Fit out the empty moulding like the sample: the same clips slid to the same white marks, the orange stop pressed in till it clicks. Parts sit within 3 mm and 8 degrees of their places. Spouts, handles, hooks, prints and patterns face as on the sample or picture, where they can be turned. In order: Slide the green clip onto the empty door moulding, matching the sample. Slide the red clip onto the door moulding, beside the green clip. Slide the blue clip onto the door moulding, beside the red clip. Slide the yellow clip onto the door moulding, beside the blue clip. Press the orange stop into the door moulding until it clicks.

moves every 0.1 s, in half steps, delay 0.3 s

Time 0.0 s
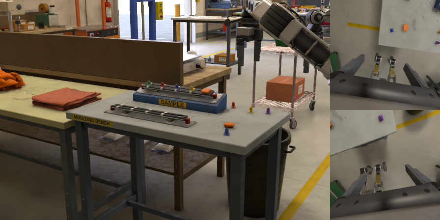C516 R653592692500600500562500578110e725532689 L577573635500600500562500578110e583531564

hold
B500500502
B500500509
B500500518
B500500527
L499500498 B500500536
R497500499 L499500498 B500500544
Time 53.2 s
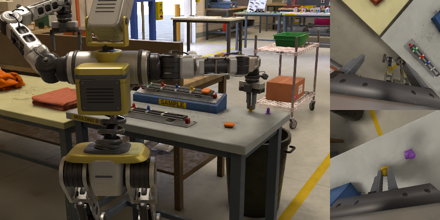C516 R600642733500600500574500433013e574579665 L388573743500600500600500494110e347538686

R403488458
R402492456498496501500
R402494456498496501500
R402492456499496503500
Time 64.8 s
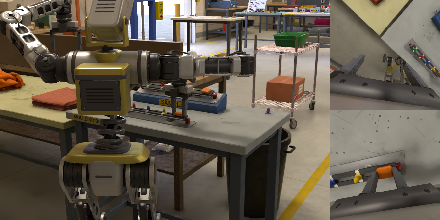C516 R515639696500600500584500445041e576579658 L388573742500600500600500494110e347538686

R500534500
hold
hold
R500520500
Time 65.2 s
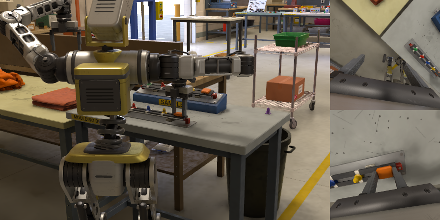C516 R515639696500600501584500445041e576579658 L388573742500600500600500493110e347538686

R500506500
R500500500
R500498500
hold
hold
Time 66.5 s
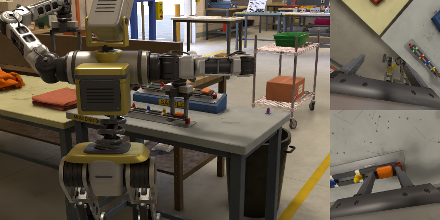C516 R515638696500600500584500445058e576579658 L388573743500600500600500494110e347538686

R504438498
R510428493
R519426485
R530430480
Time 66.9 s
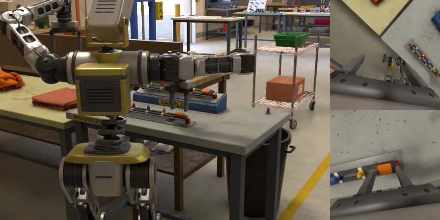C516 R515632696500600500584500445058e576576658 L388573743500600500600500494110e348538686

R539436475
R537448476
R526462482
R517478489
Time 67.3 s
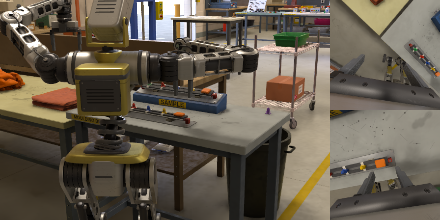C516 R522614692500600500584500445058e579572649 L388573743500600500600500494110e348538686

R507490496
hold
hold
R500502500
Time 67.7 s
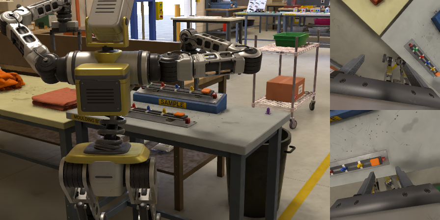C516 R526608689500600500584500445058e579572644 L388573743500600500600500494110e348538686

hold
hold
hold
hold
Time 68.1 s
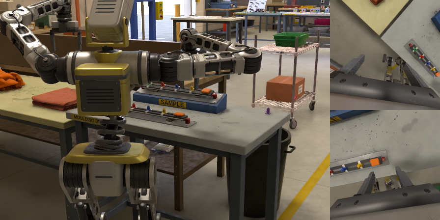C516 R526608689500600500584500445058e579572645 L388573743500600500600500494110e348538686

hold
hold
hold
hold
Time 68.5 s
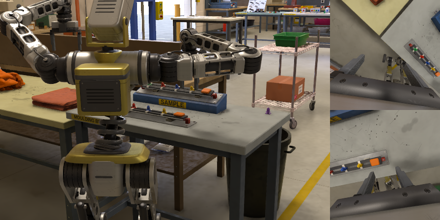C516 R526608689500600500584500445058e579572645 L388573743500600500600500494110e348538686

done
